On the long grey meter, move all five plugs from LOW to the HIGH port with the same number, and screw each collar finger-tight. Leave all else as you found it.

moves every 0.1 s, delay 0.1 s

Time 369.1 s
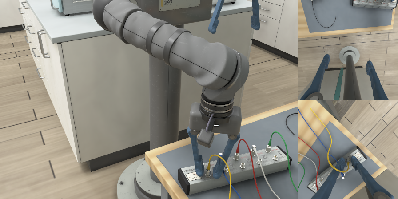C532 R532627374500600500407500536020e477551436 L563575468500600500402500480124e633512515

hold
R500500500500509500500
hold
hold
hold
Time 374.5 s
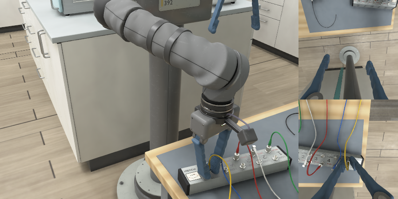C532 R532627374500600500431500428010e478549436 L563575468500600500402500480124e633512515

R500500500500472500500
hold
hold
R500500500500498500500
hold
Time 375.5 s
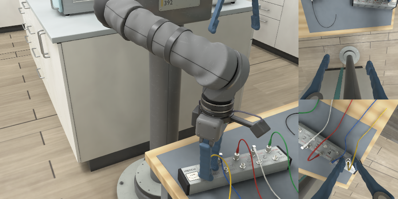C532 R532627374500600500439500421020e478549436 L563575468500600500402500480124e633512515

R500500500500570500500
R500500500500572500500
R500500500500573500500
R500500500500571500500
R500500500500560500500
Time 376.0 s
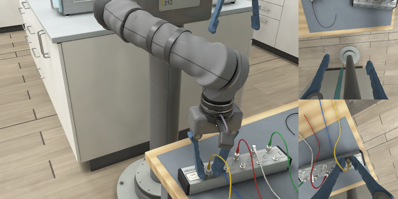C532 R532627374500600500400500503020e477550436 L563575468500600500402500480124e633512515

R500500500500546500480
R500500500500528500500
hold
hold
R500500500500502500500
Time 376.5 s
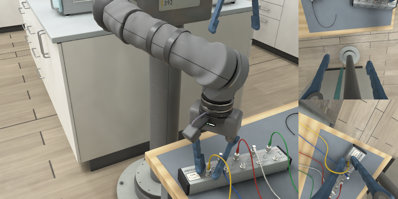C532 R532627374500600500414500550019e477551436 L563575468500600500402500480124e633512515

R500500500
R500500500500497500500
R500500500500481500500
R500500500500462500500
R500500500500445500500
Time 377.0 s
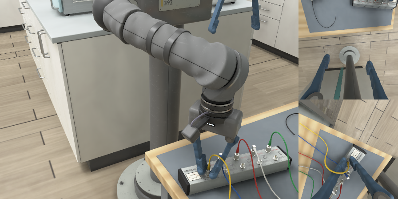C532 R532627374500600500412500548010e477551436 L563575468500600500402500480124e633512515

R500500500500435500500
R500500500500430500500
R500500500500428500500
R500500500499427500500
R500500500499429500500
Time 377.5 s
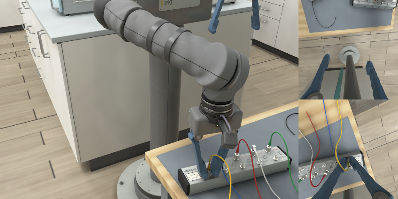C532 R532627374500600500409500459010e478549436 L563575468500600500402500480124e633512515

R500500500500440500500
R500500500500454500510
R500500500500472500500
hold
hold
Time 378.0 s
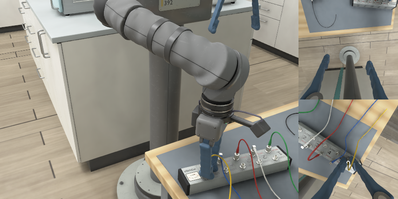C532 R532627374500600500454500411010e478548436 L563575468500600500402500480124e633512515

hold
hold
R500500500500503500500
R500500500500518500500
R500500500500537500500
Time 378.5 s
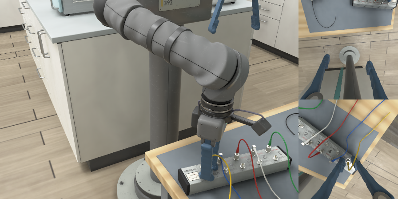C532 R532627374500600500454500411020e478548436 L563575468500600500402500480124e633512515

R500500500500555500500e499506500
R500501500500566500500
R500501500500570500500
R499500500500572500500
R500499500500573500500
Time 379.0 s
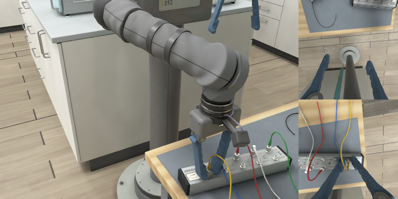C532 R532627374500600500404500473020e477550436 L563575468500600500402500480124e633512515

R500500500500571500500
R500500500500560500500
R500501500500546500480
R500500500500528500500
hold
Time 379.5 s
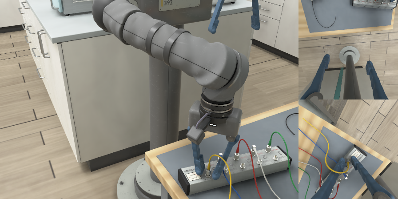C532 R532627374500600500411500545020e477551436 L563575468500600500402500480124e633512515

hold
R500500500500502500500
hold
hold
hold
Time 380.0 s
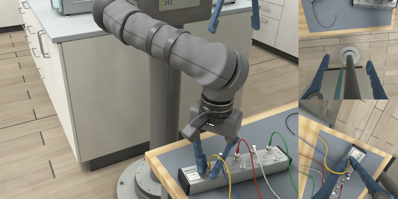C532 R532627374500600500415500552010e477552436 L563575468500600500402500480124e633512515

R500500500500481500500
R500500500500462500500
R500500500500443500500
R500500500500434500500
R500500500500429500500
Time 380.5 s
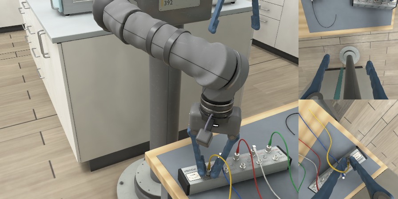C532 R532627374500600500401500515010e477551436 L563575468500600500402500480124e633512515

R500500500500428500500
R500500500500427500500
R500500500500429500500
R500500500500440500500
R500499500500454500500
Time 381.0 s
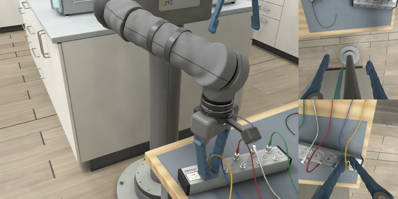C532 R532627374500600500437500422010e478549436 L563575468500600500402500480124e633512515

R500498500500472500500
R500497500
R500497500500494500500
hold
hold
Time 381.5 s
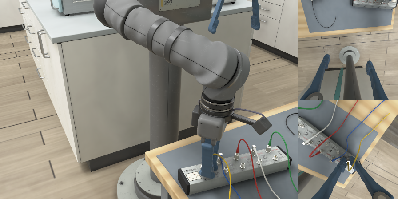C532 R532627374500600500458500409010e478548436 L563575468500600500402500480124e633512515

hold
hold
R500497502
R499495504
R497494511500499500500
R494496517
